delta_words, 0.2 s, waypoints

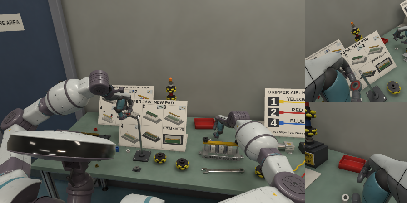R 332 729 1103, -33 92 21, 22 -14 97, 17, tips 24 32 133, 25 85 135, 9 54 93. L -161 499 945, 11 99 -4, -33 0 -94, 12, tips 25 -35 133, 26 -79 135, 9 -56 79. Base. Camera 798, -3 41 91, 100 6 0

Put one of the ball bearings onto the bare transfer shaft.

R down 1 close 1t500500500i500500499m500500500 L right 7 down 4 away 36 ccw 8 tipright 2 close 12t501492497i502509497m500500500
